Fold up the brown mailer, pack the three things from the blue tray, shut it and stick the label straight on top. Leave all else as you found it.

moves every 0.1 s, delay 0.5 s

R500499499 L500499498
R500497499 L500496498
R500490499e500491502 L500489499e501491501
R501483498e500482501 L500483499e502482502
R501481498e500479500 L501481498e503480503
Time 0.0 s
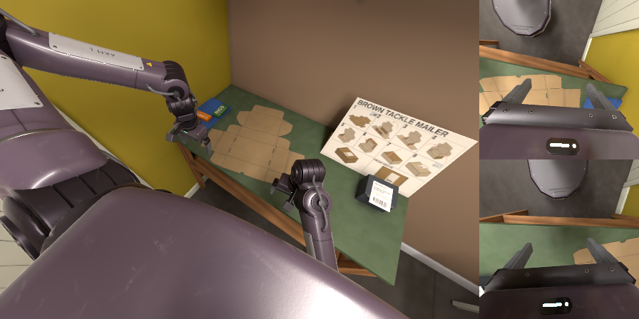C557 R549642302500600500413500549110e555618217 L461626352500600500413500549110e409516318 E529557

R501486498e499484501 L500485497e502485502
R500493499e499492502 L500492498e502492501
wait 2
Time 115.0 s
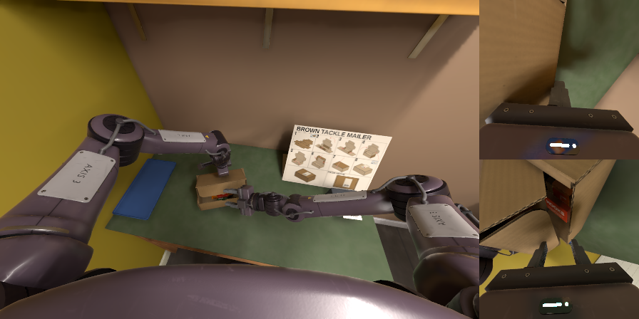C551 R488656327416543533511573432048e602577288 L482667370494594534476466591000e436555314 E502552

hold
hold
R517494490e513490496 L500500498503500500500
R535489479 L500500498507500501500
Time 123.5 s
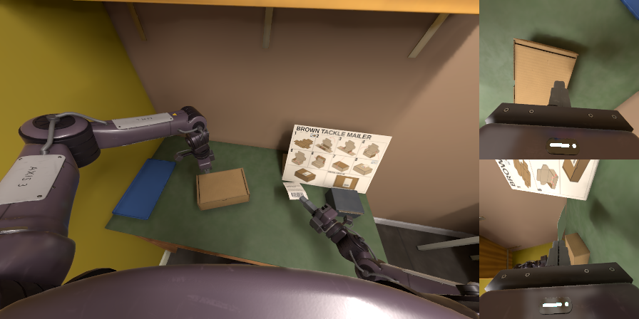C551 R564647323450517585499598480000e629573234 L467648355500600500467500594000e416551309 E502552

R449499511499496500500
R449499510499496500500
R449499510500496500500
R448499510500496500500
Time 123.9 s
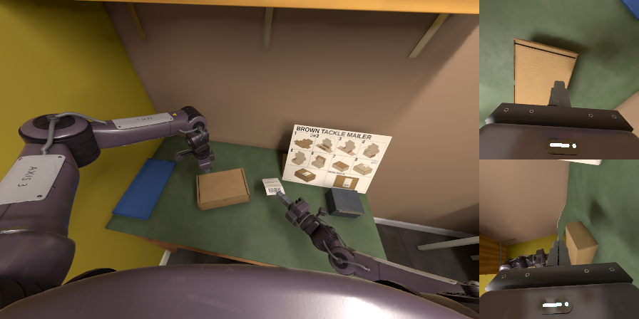C551 R541647328445517582501598481000e623584238 L467648355500600500467500594000e416551309 E502552

R449501510500496500500 L502500499
R454512505500497500500 L514505501500499500500
R461522499 L528510502
R478521496 L535512502500499500500
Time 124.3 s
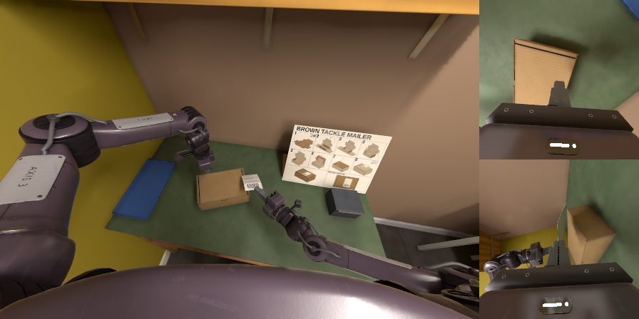C551 R518647334441517579502598480000e614595245 L467648355500600500467500594000e416551308 E502552

R494516495 L534513502500499500500
R502510495 L526520500
R502507496 L516526498500499500500
L506522498
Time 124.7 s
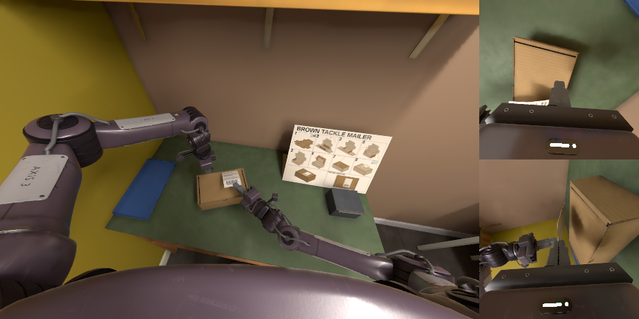C551 R496649338436517575503598481000e600606252 L470649356500600500466500594000e419552309 E502552

L500514499501500500500
R499499499 L499506500
L499502499
R500499498
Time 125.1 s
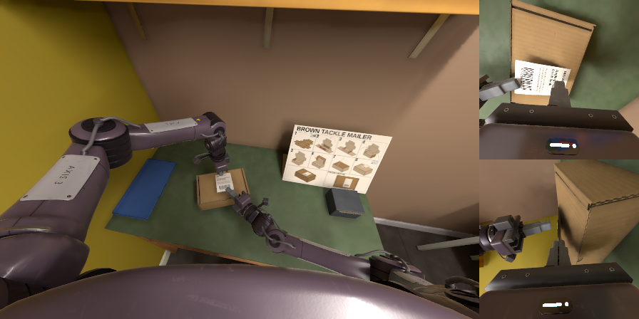C551 R490656337436517575503598481000e593610251 L482655356500600499465501594000e432557312 E502552

hold
R500499498500499500515
hold
hold
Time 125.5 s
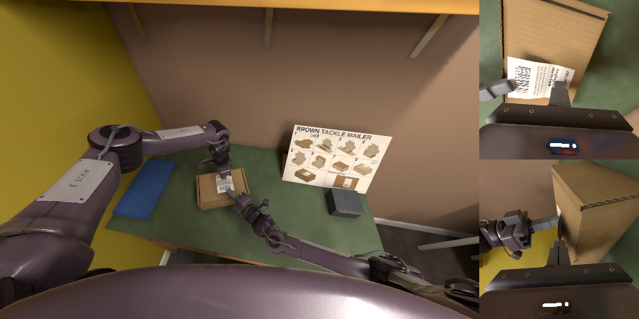C551 R490658337436517575503598481000e593610252 L485663356500600500465500594000e435561312 E502552

hold
hold
hold
R501499498
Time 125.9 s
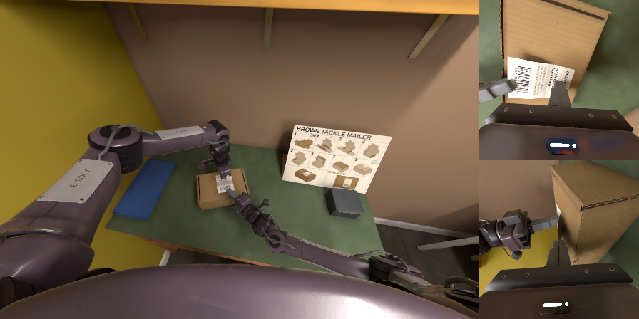C551 R490658337436517575504598480000e593610252 L485663357500600500465500594000e435561313 E502552

R507497491
R513496483e515494494
R511501476e512495491
R503507474e503500489
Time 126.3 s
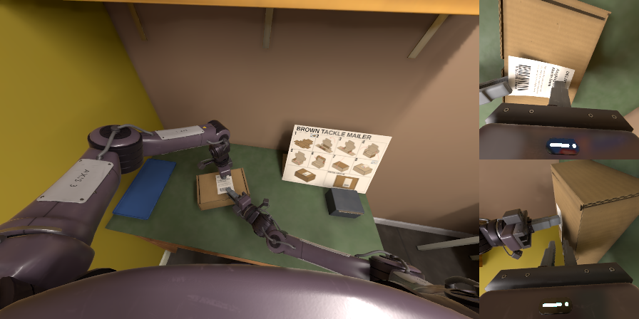C551 R490658337436517575504598480015e593610252 L485663357500600500465500594000e435561313 E502552

R491518481e488508493
R483525492
R486520499
R493509502
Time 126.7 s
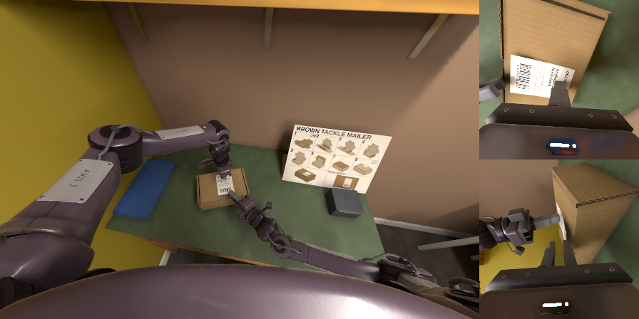C551 R494657332436517575504598480015e596608250 L485663357500600500465500594000e435561313 E502552

R498502502
hold
R500500500
hold
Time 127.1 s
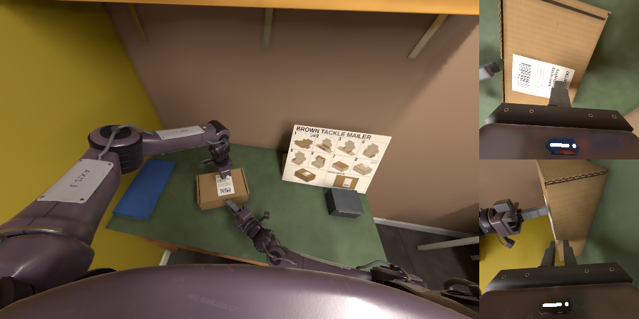C551 R491664325436517575503598481015e592611247 L485663357500600500465500594000e435561313 E502552

L499502498
L500501495
L501501490
L502502482
L503502476
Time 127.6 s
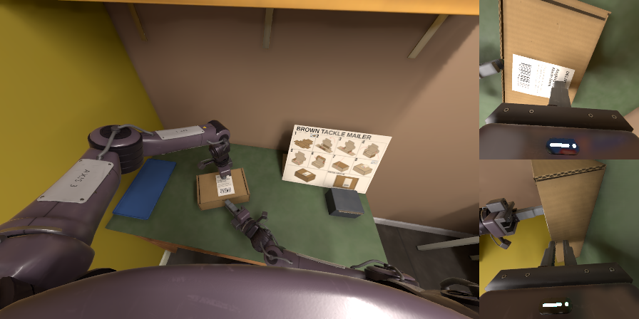C551 R489667326436517575503598480015e590612247 L485663357500600500465500594000e435561313 E502552

L504502473e494499499
L504502474e495499499
L505502475
L504502476
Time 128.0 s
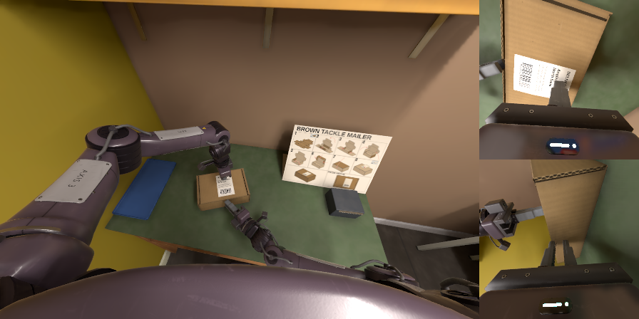C551 R489667326436517575503598480015e590612247 L485663355500600501465499594000e434561312 E502552

L504502475
L504502476
L503502484
hold
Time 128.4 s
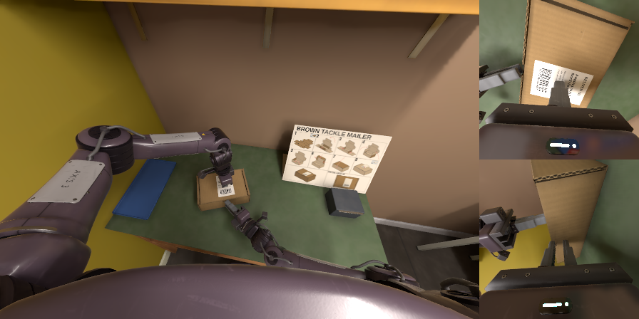C551 R489667326436517575504598480015e590612247 L487664345500600501465499594000e430561312 E502552

hold
hold
R517494493 L498484496
R534488486500500500540 L494467495499500500540
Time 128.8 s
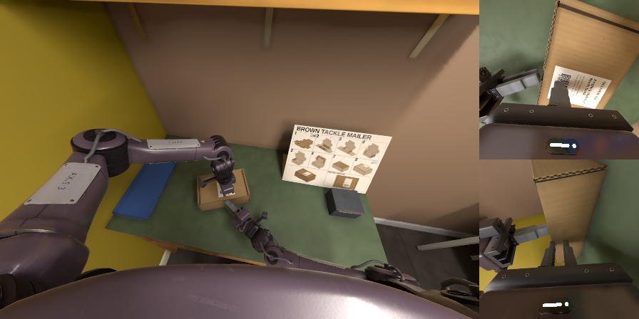C551 R489667326436517575504598480015e590612247 L489664336500600501465499594000e427562311 E502552

R540484483500500500540 L485464496500500500540
R539481485500500500540 L475471492500500500540
R535475491501500500540 L467477489500500500540e469483489
R531470497501500500540 L464480489500500500540e469479487
R530468500500500500537 L464482489499500500540e470478485
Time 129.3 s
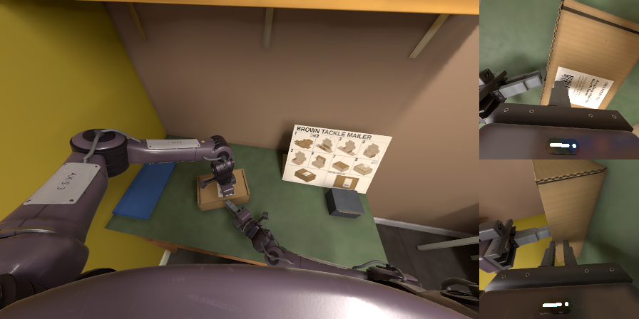C551 R492666325436517575504598480015e593611246 L488662335500600500465500594000e427561310 E502552

R528469501 L467484490499500500540e473483484
R517481500 L480490493500500500535
hold
hold
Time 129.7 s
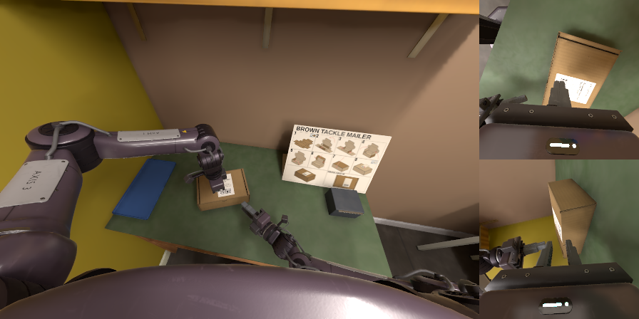C551 R509657319436517575504598481033e609601241 L478648332500600500465500594006e414553307 E502552

L500500500
R500499499
hold
hold
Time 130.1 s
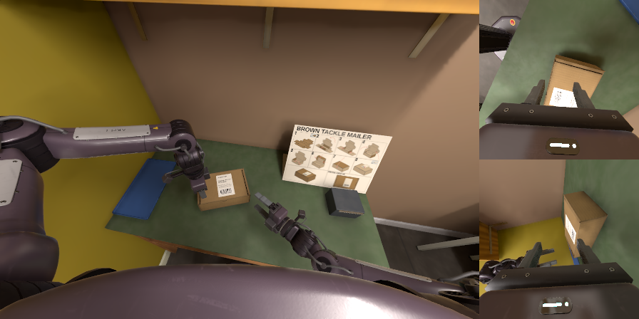C551 R520645319436518575504598480070e620589240 L465642329500600500465500594064e403546301 E502552

L500500499
L500500500
hold
hold
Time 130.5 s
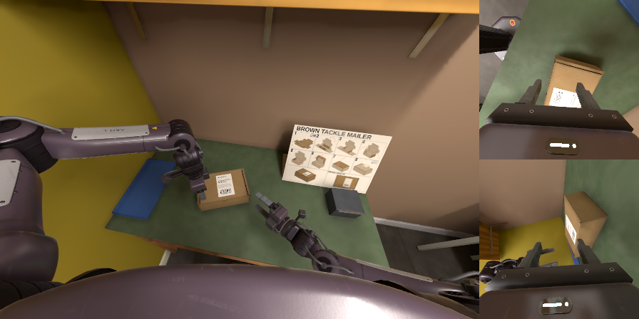C551 R520645319436517575504598480070e620589240 L465642329500600500465500594070e402546301 E502552

hold
hold
hold
hold
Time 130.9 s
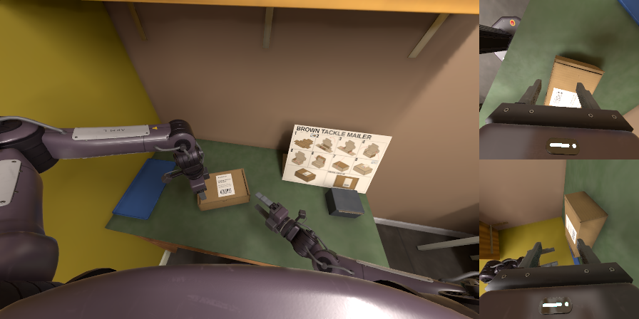C551 R521645319436517575504598481070e620589240 L465642329500600500465500594070e403546301 E502552

hold
hold
hold
hold
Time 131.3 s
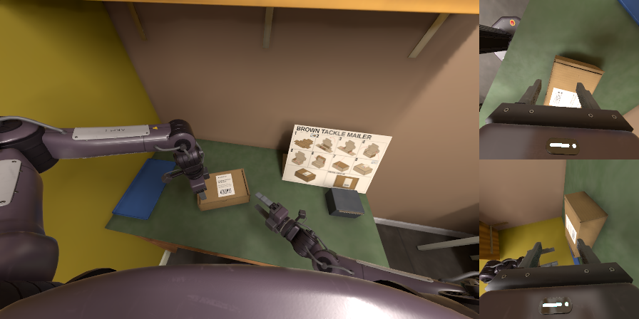C551 R521645319436517575504598480070e620589240 L465642329500600500465500594070e403546301 E502552

hold
hold
hold
hold
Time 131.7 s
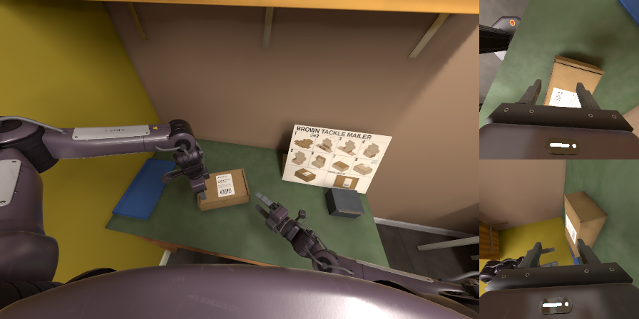C551 R520645319436517575504598480070e620589240 L465642329500600500465500594070e403546301 E502552

done
